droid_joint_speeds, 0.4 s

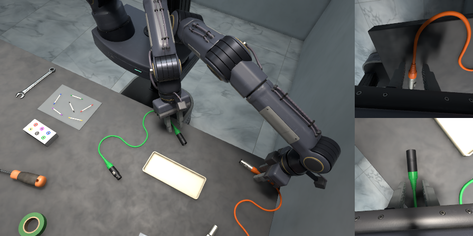R joints -82 78 -40 65 40 48 160, 354 348 19, 17 29 -94, 87 -50 0, 32. L joints 38 52 -56 47 41 91 7, 351 666 22, 1 -26 -97, 99 -11 5, 32. Torso joints 422. Camera 725 519 721, -49 -22 -85, -51 86 8

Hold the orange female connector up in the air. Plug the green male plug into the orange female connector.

[0.01, 0.02, 0.00, -0.02, 0.00, 0.00, 0.00, 0.71, 0.00, 0.00, 0.00, 0.02, 0.00, -0.02, -0.01, 0.71, 0.000]
